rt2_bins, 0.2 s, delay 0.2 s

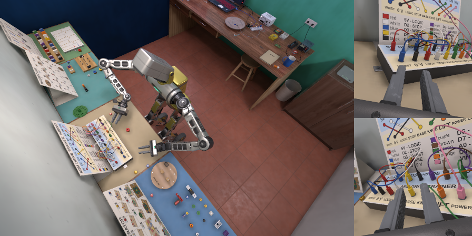R 468 -51 133, 86 48 -20, 44 -88 -18, 24. L 442 231 82, 85 -52 -9, -53 -85 0, 24. Base. Camera 529 603 1245, -35 -31 -88, -76 65 8

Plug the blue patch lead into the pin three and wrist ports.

0 118 114 115 120 117 131 200 128 128 128 128 128 128 200 128 128 128
